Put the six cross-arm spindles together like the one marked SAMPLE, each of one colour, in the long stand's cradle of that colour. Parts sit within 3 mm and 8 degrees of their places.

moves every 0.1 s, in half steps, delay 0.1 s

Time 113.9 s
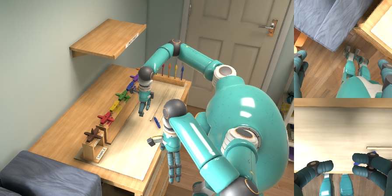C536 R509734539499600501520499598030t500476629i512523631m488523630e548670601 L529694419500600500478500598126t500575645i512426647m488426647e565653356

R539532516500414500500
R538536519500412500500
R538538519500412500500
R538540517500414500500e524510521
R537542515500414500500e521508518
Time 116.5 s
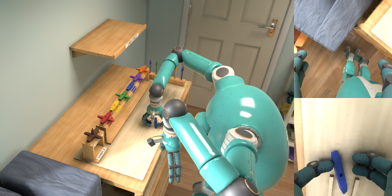C536 R523763546500600500402500519030t500476629i512523631m488523630e557685610 L528694419500600500478500598126t500575645i512426647m488426647e565653356

R508496493
R514496491
R512494492
R509494495
hold
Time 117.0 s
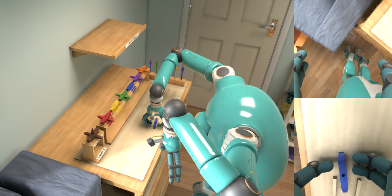C536 R524762544500600500403500523030t500476629i512523631m488523630e556684609 L529694419500600500478500598126t500575645i512426647m488426647e565653356

R500500500
hold
Rt500504500i500496500m500496500
R497506499500496500500t500504499i500497499m500498499
R497510497500494500500t500503500i500497500m500497500
R497514499500496500500t500503499i500498499m500498499
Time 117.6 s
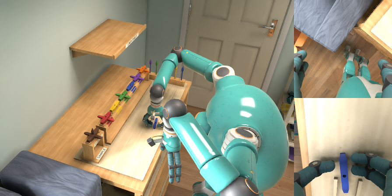C536 R524763544500600500402500521024t500479629i512520630m488520630e555685609 L529694419500600500478500598126t500575645i512426647m488426647e565653356

R500514500t500506498i500495498m500495498
R500510500t500503501i500495501m500496501
R500506500t500502501i500496501m500496501
Rt500502501i500496501m500497501
Rt500503501i500496501m500496501
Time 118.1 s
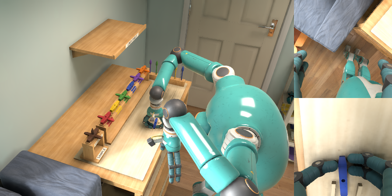C536 R523765544500600500402500520015t500483629i512515630m488515630e555686609 L529694419500600500478500598126t500575645i512426647m488426647e565653356

Rt500503500i500495500m500496500
Rt500504500i500495500m500496500
R502502499t500501499i500499499m500499499
R502496499t500506496i500496497m500495497
R502488499500506500500t500510493i500492495m500492495
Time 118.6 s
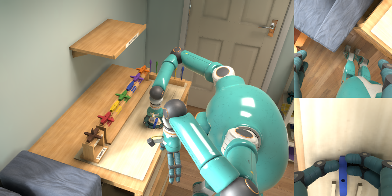C536 R524765544500600500402500520009t500486629i512512630m488513630e555686609 L529694419500600500478500598126t500575645i512426647m488426647e565653356

R503478501500528500500t500511493i500491495m500491495
R504474505500552500500t500511494i500490496m500490496
R506470511502570499500i500491496
R509468514501580497500
R510468516500582500500e520478514
